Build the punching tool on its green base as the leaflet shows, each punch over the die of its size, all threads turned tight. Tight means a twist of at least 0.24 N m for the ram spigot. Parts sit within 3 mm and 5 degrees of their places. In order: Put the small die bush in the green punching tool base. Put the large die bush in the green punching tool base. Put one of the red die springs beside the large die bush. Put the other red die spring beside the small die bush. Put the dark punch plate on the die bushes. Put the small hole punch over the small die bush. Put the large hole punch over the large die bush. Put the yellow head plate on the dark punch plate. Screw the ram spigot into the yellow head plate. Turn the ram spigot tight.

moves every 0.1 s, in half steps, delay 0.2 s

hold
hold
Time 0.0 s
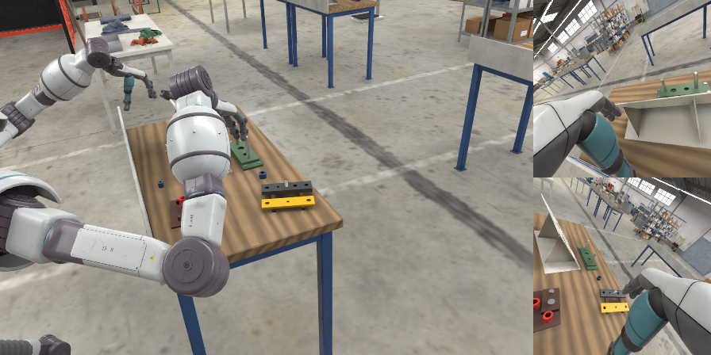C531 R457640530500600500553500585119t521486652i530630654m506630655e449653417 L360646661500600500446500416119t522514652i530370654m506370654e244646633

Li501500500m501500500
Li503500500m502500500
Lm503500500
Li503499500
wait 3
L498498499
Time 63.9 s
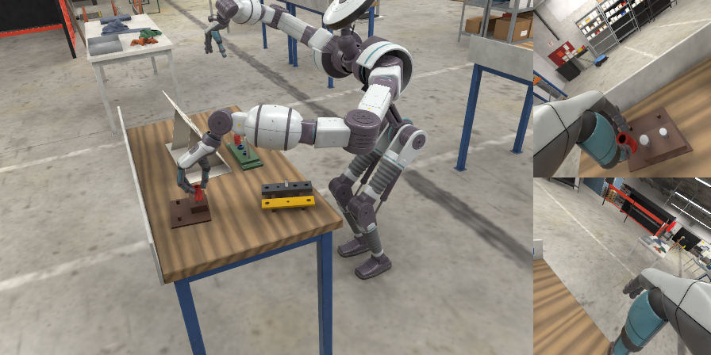C531 R426640794500600499436501577119t521486652i530630654m506630655e506617865 L425687565499600500593501536020t521464653i534423655m508423654e563651561

L541478597
L542482598e513488494
L542484598e509484495
L542482598
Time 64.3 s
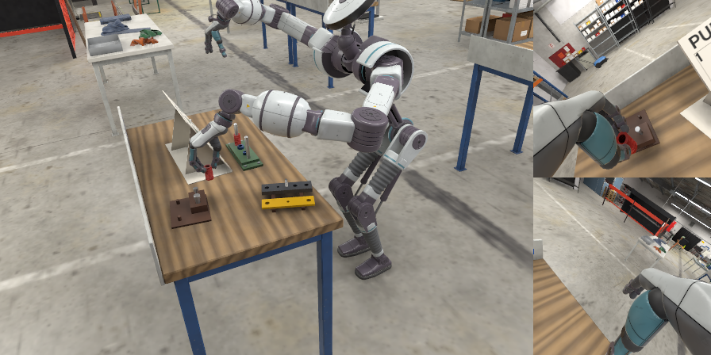C531 R426640794500600499436501577119t521486652i530630654m506630655e506617865 L435681588498600499593502536020t521464653i534423655m508423654e568649559

L544482600
L542482600
L542482598
L542482598e479488508
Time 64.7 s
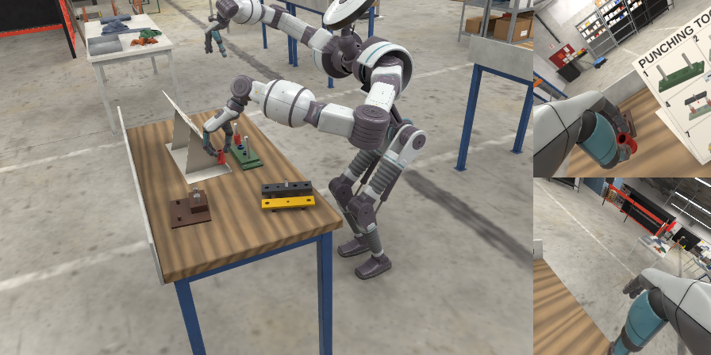C531 R426640794500600499436501577119t521486652i530630654m506630655e506617865 L445677609498600499593502536020t521464653i534423655m508423654e568648559

L542482600e472484512
L542482600e468486513
L542482600e461486517
L541488597e458486520
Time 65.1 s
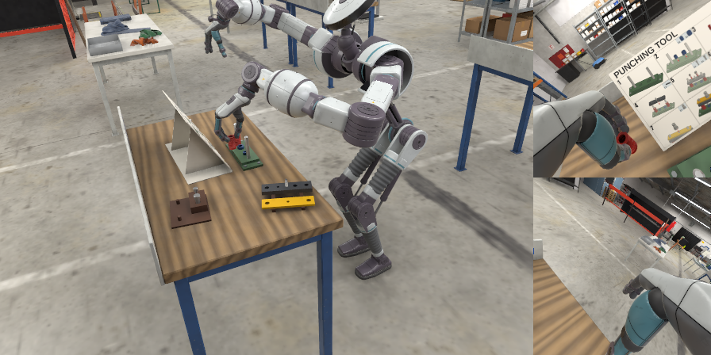C531 R426640794500600499436501577119t521486652i530630654m506630655e506617865 L453674628498600500593502536020t521463653i534423655m508423654e563645561

L538492593
L532502578
L523514554
L512516528
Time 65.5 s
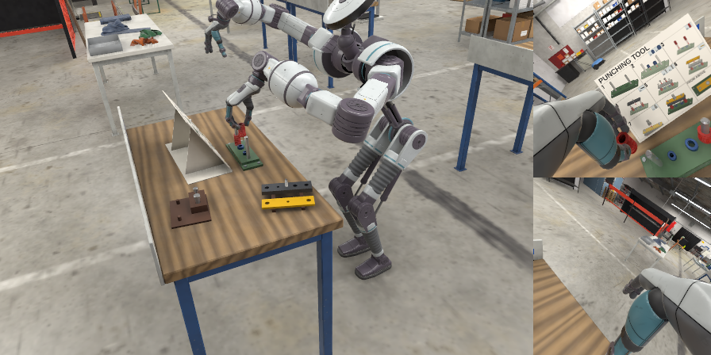C531 R426640794500600499436501577119t521486652i530630654m506630655e506617865 L462672647499600500593501536020t521463653i534423655m508423654e554643565

hold
hold
hold
hold
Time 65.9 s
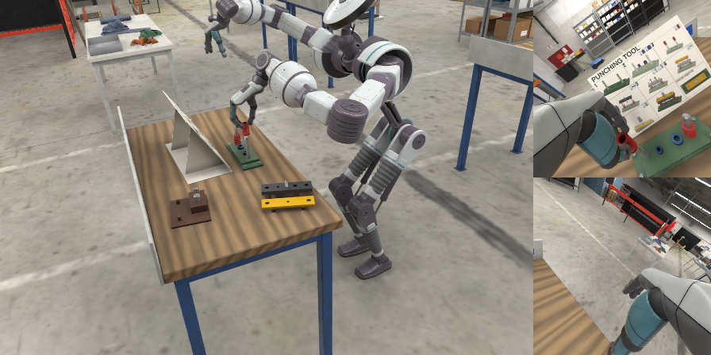C531 R426640794500600499436501577119t521486652i530630654m506630655e506617865 L464674650499600500593501536020t521463653i534423655m508423654e553644566

hold
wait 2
L497510503
L495520505t503484496i498509497m500508497
L497524505
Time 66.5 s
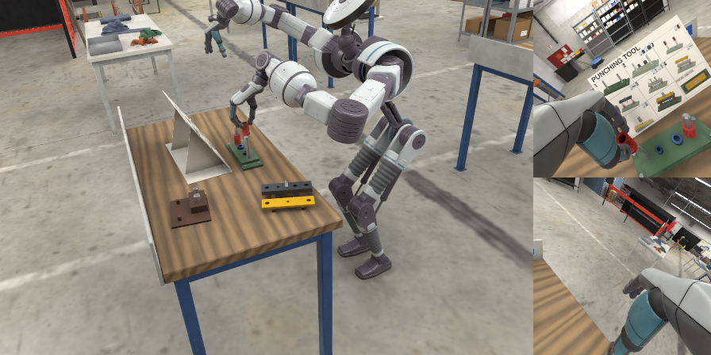C531 R426640794500600499436501577119t521486652i530630654m506630655e506617865 L463674650499600500593501536020t521463653i534423655m508423654e552645566

L498526501
L501540498e506512498
L503554497
L502562499
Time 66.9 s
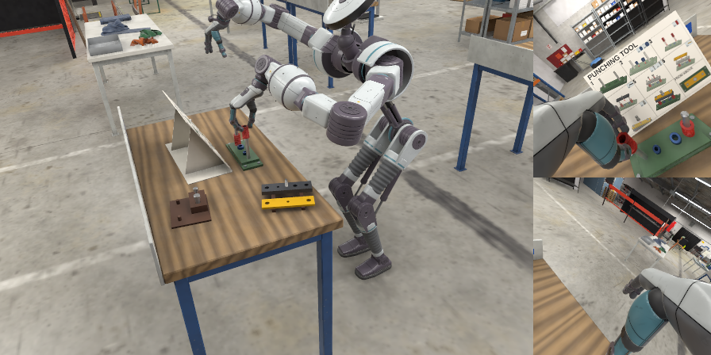C531 R426640794500600499436501577119t521486652i530630654m506630655e506617865 L463680651500600500593500536020t522464653i534423655m509424654e553648566

L500568500
L500568500
L500562500e506528500
L502544501e506516498
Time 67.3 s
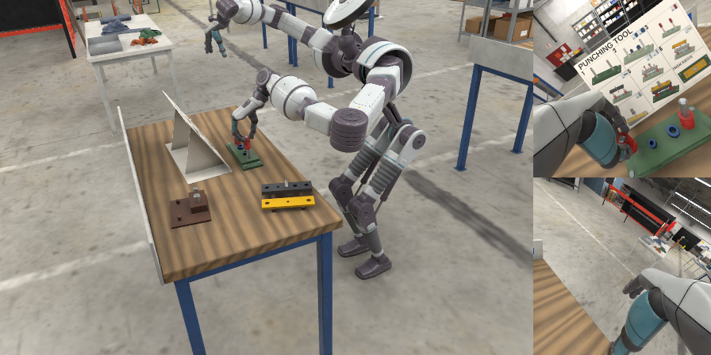C531 R426640794500600499436501577119t521486652i530630654m506630655e506617865 L463696651500600500593500536020t522464653i534423655m509424654e554655565

L502526501
L500512500
L500504500
hold
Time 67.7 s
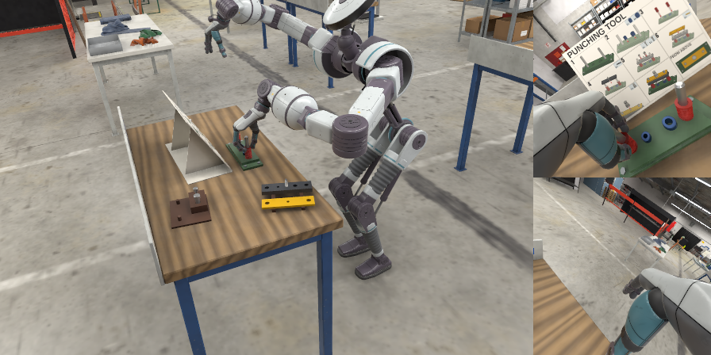C531 R426640794500600499436501577119t521486652i530630654m506630655e506617865 L463703651499600500593501536020t522464653i534423655m509424654e555658565

hold
Lt501487497i499507498m500505498
L500500500t500496499i500502499m500502499
Lt500501500i500499500m500499500
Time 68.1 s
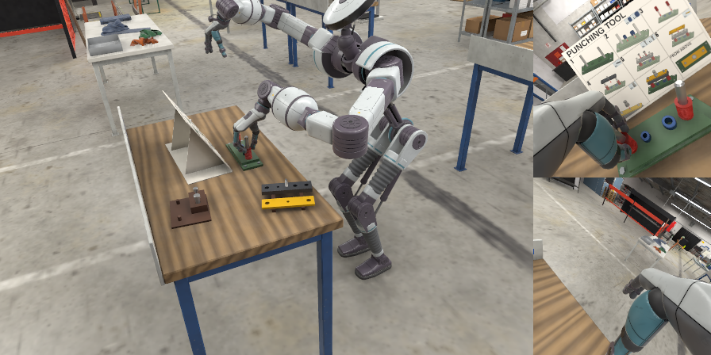C531 R426640794500600499436501577119t521486652i530630654m506630655e506617865 L463703651499600500593501536021t522464653i534423655m509424654e555658565

hold
Lt500501500i500499500m500499500
L500496500t500499500
L500478500t500501500i500498500m500498500
L500458500500502500500t500505500i500494500m500493500
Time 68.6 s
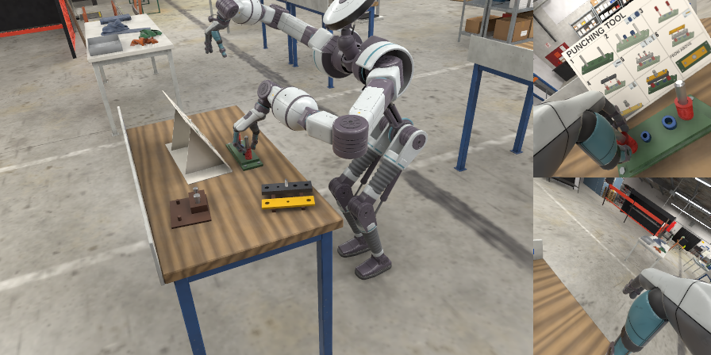C531 R426640794500600499436501577119t521486652i530630654m506630655e506617865 L463703651499600500593501536024t521466653i534421655m509422654e555658565

L499444498500514500500t500509500i500490500m500489500
L503438495500528500500t500511500i500489500m500488500e525464485
L507438488500536500500t500511500i500489500m500489500e536464482
L513440480500538500500t500511500i500489500m500489500e549470476
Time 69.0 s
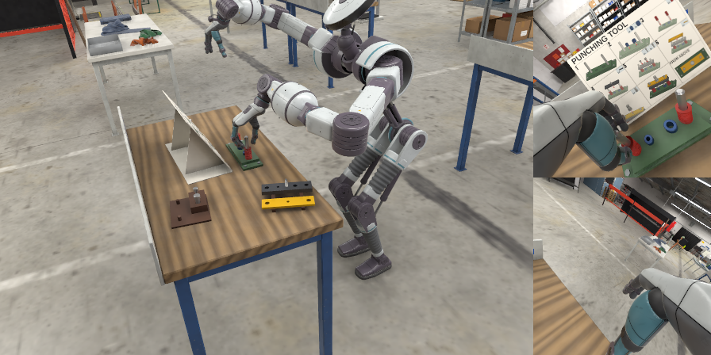C531 R426640794500600499436501577119t521486652i530630654m506630655e506617865 L463692650499600500597501526042t521474653i534412655m509411654e557653564

L520450467502538499500t500508500i500491500m500491500
L525462456502540499500
L529480448502540499500
L535494445502538499500
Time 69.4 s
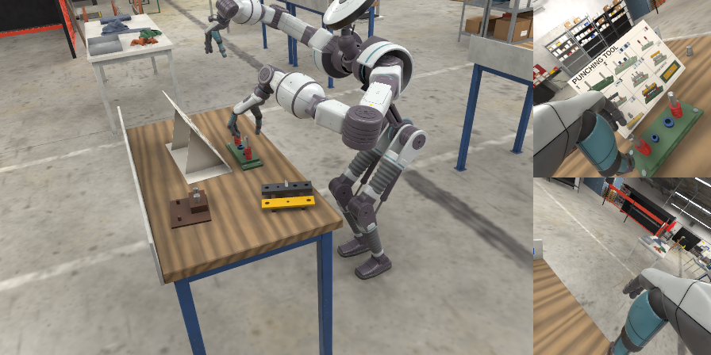C531 R426640794500600499436501577119t521486652i530630654m506630655e506617865 L466682645499600499600501501063t521484653i534401655m509400655e570648558

L534508443502538499500
L534514443502538499500
L532518443502538499500e573502488
L533520445500540500500
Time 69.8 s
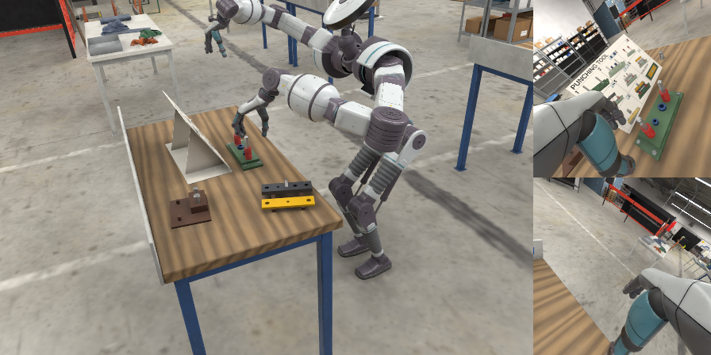C531 R426640794500600499436501577119t521486652i530630654m506630655e506617865 L474681632499600500595501468065t521485653i534400655m509399654e587649553

L535520445500540500500
L535520445501538498500
L532518443501538498500
L533520445501538498500
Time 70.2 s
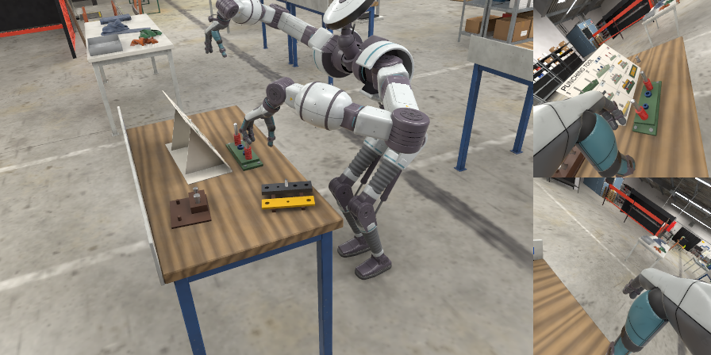C531 R426640794500600499436501577119t521486652i530630654m506630655e506617866 L481685622498600499583501445065t521485653i534400655m509399654e600650551

L533520445499538498500
L533518445499538498500
L533518445501538498500
L533520445501538498500e510498499
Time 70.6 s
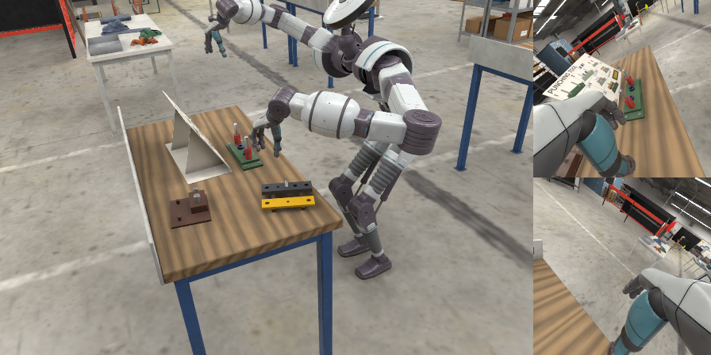C531 R426640794500600499436501577119t521486652i530630654m506630655e506617865 L488689609498600500561501421065t521485653i534400655m509399654e607652551

L533522445499538498500
L533524447499540496500
L532528450499540496500
L529536455499538496500
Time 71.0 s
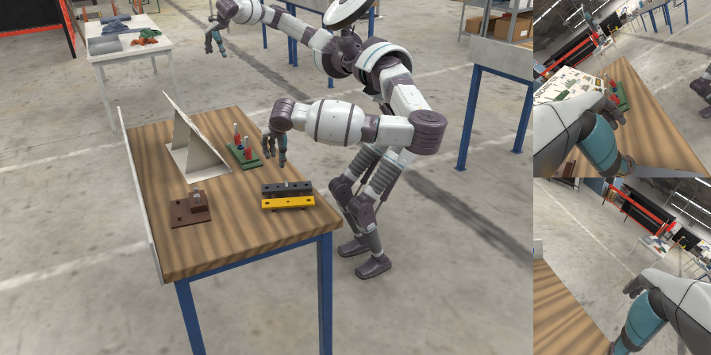C531 R426640794500600499436501577119t521486652i530630654m506630655e506618865 L494693598498600501540501408065t521485653i534400655m509399654e610653551

L522544461498536499500
L519548470498536499500
L512540482499528496500
L504530493499518496500
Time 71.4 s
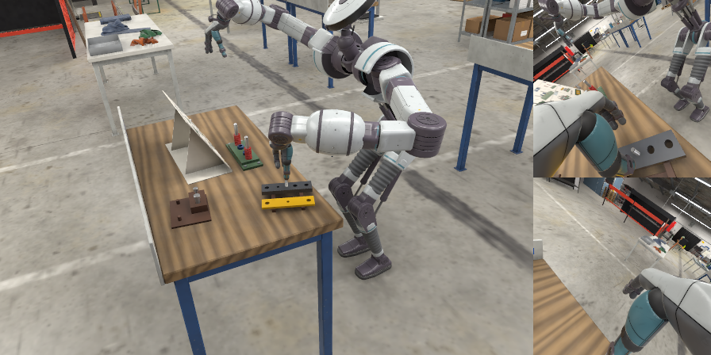C531 R426640794500600499436501577119t521486652i530630654m506630655e506618865 L500701589498600501513501401065t521485653i534400655m509399654e609655551

L501518498
hold
hold
hold
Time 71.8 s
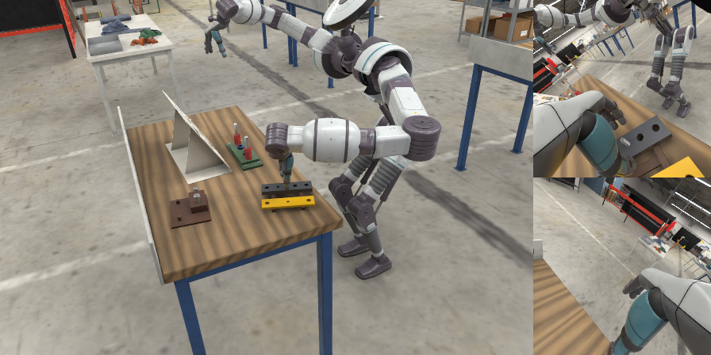C531 R426640794500600499436501577119t521486652i530630654m506630655e506618865 L501706587500600500501500400065t521485653i534400655m509399654e607657551

L500500500500502500500
hold
hold
L498518499
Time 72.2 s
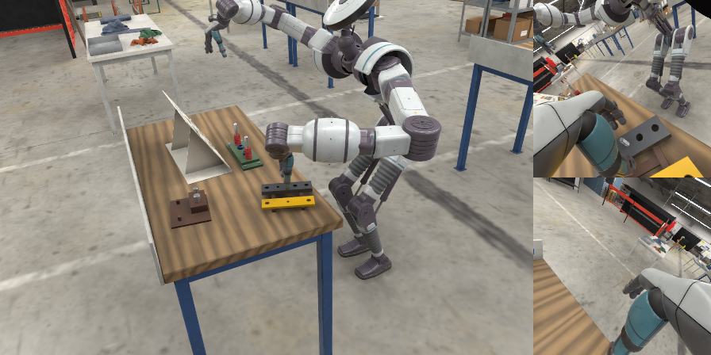C531 R426640794500600499436501577119t521486652i530630654m506630655e506618865 L501706587500600500500500400065t521485653i534400655m509399654e606657551

L495534497499500502500
L498540499e502504501
L500534500e502502501
L500520500
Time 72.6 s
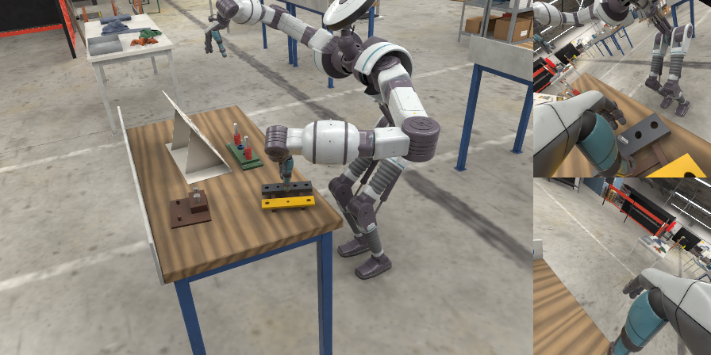C531 R426640794500600499436501577119t521486652i530630654m506630655e506617865 L500712587499600500500500400065t521485653i534400655m509399654e606658552

hold
hold
hold
Lt500496500i500502500m500502500
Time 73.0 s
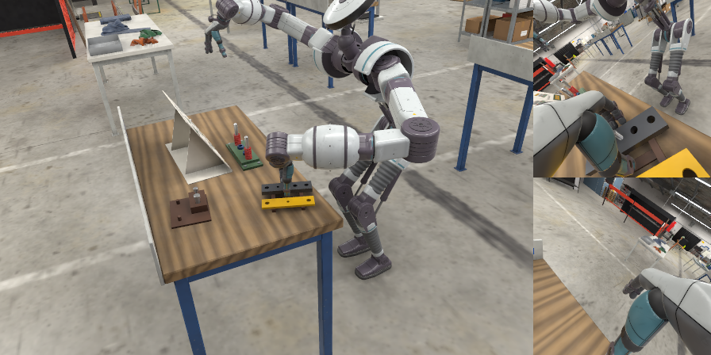C531 R426640794500600499436501577119t521486652i530630654m506630655e506617865 L500714587499600500500500400065t521485653i534400655m509399654e606659552

Lt500493500i500505500m500505500
hold
Lt500495500i500505500m500505500
Lt500496500i500505500m500505500
Li500505500m500505500
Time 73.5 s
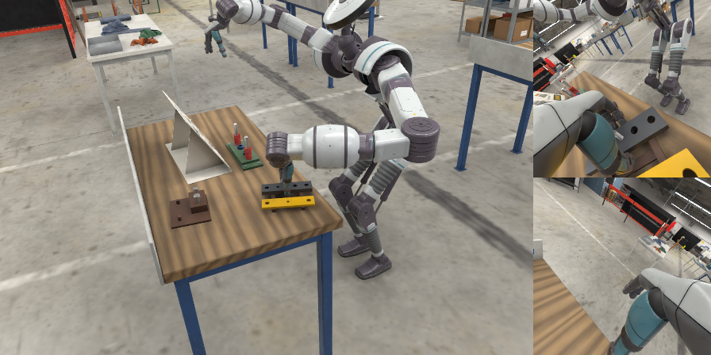C531 R426640794500600499436501577119t521486652i530630654m506630655e506617865 L500714587499600500500500400053t521478653i534405655m509405655e606659552

Lt500497500i499500500m501500500
Lt500500499i500501500m500501500
Lt501488498i499507499m500506498
Lt502477495i499514497m499513496
L500498500t503468492i498518496m499517495
L500484500500498500500
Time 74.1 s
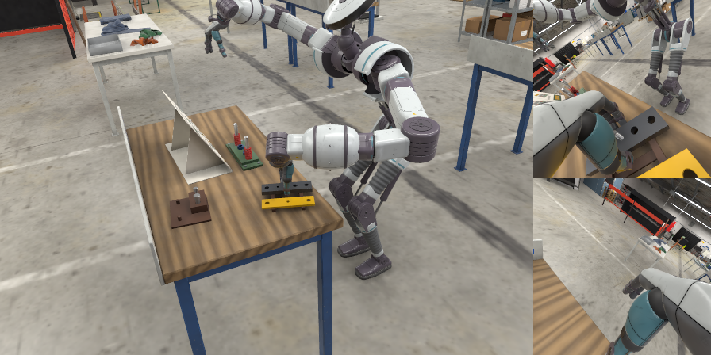C531 R426640794500600499436501577119t521486652i530630654m506630655e506617865 L500714587499600500500500400047t521474653i534408655m509407654e606659552

L498464501500492500500t503469492i498517497
L495444505500482500500
L492424517501472502500
L486424531501466502500
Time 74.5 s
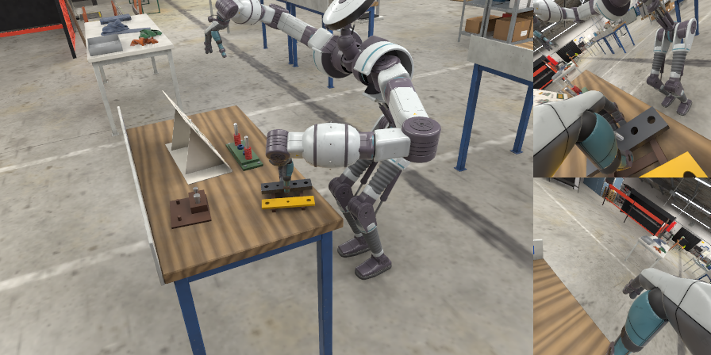C531 R425640794500600499436501577119t521486652i530630654m506630655e506617865 L500709587499600500507500400046t522475653i533408655m509408654e608657551

L478432541500462500500
L473448551500462500500e506484498
L470456556501462502500e498482499
L467464561501462502500e491488498
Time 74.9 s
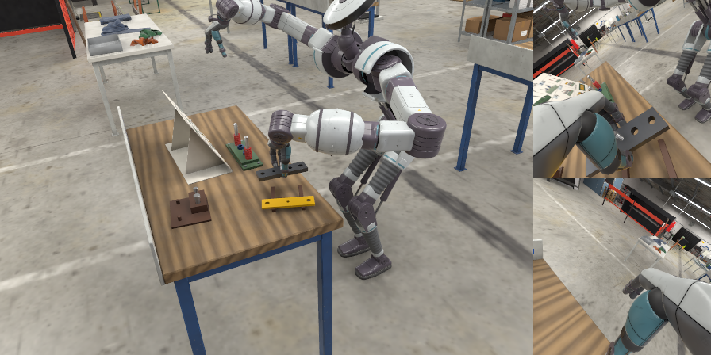C531 R426640794500600499436501577119t521486652i530630654m506630655e506617865 L495696595499600499534499406046t522475653i533408655m509408654e609654551

L468470563501462502500e487494499
L466470565501462502500e485496500
L466472565501462502500e479492500
L466474565501462502500e473492499
